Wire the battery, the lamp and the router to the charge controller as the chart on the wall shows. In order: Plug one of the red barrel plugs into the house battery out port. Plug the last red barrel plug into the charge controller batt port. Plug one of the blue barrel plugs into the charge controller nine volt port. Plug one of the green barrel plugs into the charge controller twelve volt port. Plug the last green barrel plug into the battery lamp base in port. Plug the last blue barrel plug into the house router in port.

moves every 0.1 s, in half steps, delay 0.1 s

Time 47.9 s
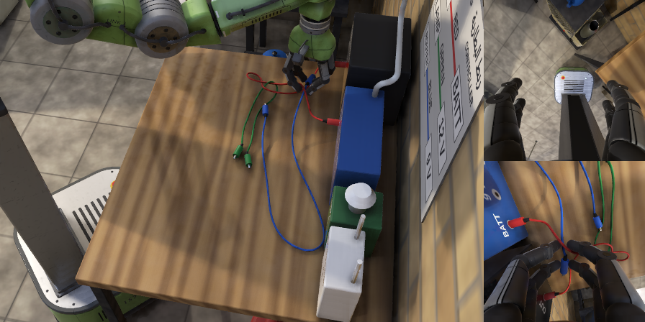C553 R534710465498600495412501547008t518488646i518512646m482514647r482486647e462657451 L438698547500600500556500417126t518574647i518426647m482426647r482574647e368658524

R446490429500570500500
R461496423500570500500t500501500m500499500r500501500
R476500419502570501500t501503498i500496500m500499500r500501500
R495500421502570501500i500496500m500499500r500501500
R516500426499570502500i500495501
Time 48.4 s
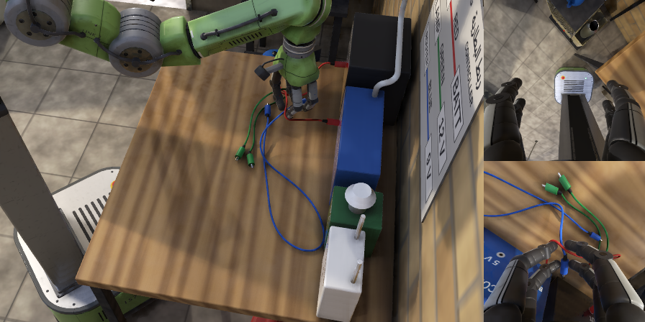C553 R526708446497600499454500589009t515483649i518507647m482514647r482486647e452662444 L439698547500600500556500417126t518574647i518426647m482426647r482574647e368658524

R528510441499566502500i500495500
R530524457497560500500i500494500
R525532474497548500500t502506498i500490495m500491497r500510497
R517532488497532500500t502515493i500475485m500476488r500524488
R511526496498520499500t502525486i500464473m500464478r500536478
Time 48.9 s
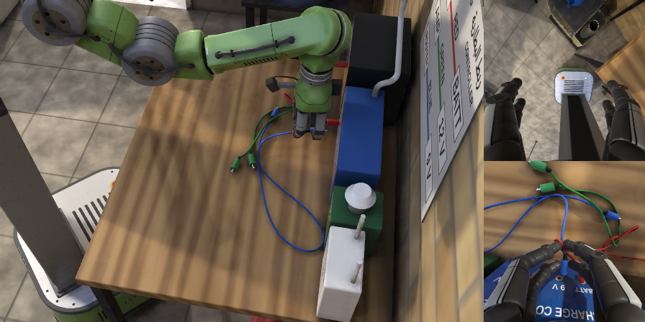C553 R533714436496600500502500600000t517490646i518505648m482513647r482488647e459663439 L438698547500600500556500417126t518574647i518426647m482426647r482574647e368658524

R507518498t502526484i500461470m500462475r500538475
R503510500i500462471m500463476
Rt501525485
hold
hold
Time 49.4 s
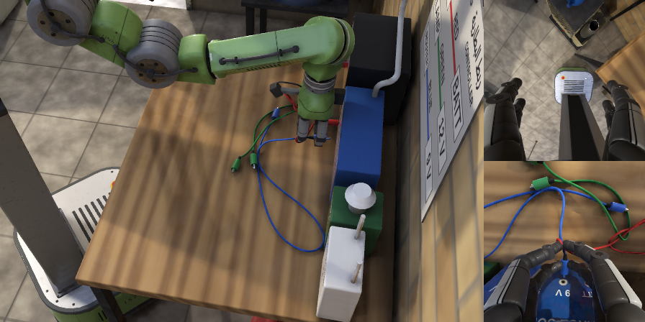C553 R535717435497600500508500600000t517491645i518504647m482511646r482489646e460664439 L438698547500600500556500417126t518574647i518426647m482426647r482574647e368659524

hold
hold
R506500499500502507500
R511498498502506514500
R514496498503506512500
R512496497501504508500
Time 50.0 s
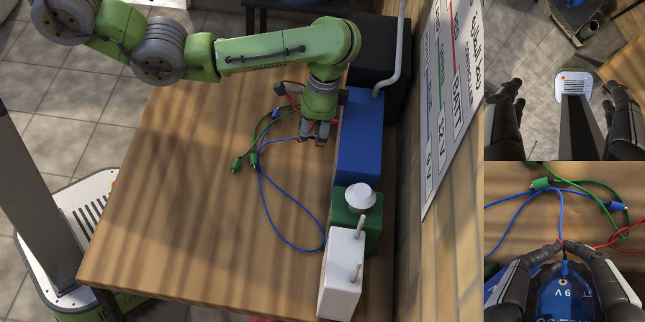C553 R536717435492600500510500599000t517491645i518504647m482511646r482489646e465662439 L438698547500600500556500417126t518574647i518426647m482426647r482574647e368659524

R510498497
R510496497
R508496499
R508496499500500497500
R511498498499500492500
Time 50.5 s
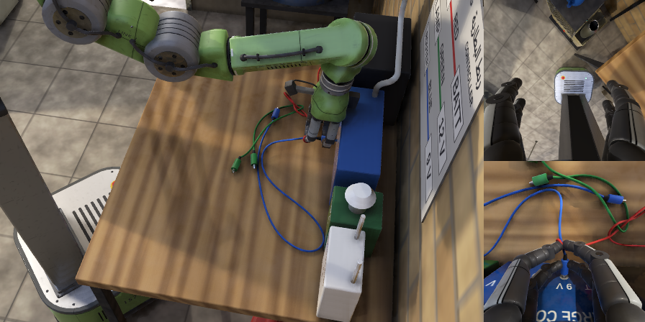C553 R539717434488599501512500599000t517491645i518504647m482511646r482489646e470659438 L438698547500600500556500417126t518574647i518426647m482426647r482574647e368658524

R514498498498500489500
R515498496500500490500
R518496496499500494500
hold
hold
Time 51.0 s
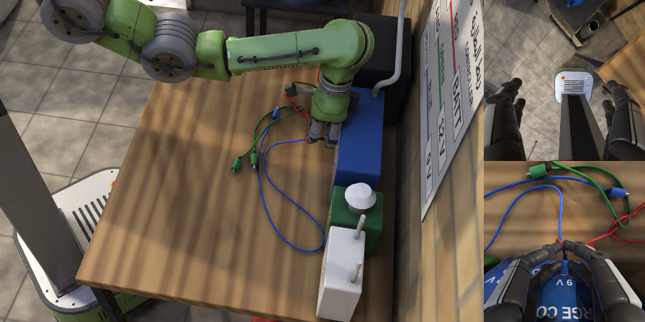C553 R541718434493600501512500599000t517491645i518504647m482511646r482489646e469660438 L438698547500600500556500417126t518574647i518426647m482426647r482574647e368659524

hold
R504498498
R497498500
R496500502
R494500501
